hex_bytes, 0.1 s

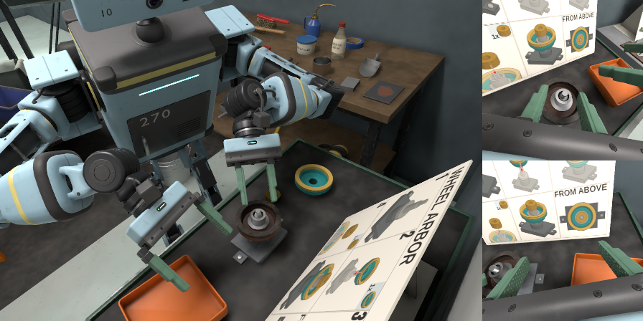R -91 462 282, 69 57 -44, -53 0 -85, 110. L 5 468 408, 9 58 -81, -99 1 -11, 46. Camera 586, -4 67 74, 100 6 0

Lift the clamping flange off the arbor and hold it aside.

8008008008008008000047E6812835800800800A42
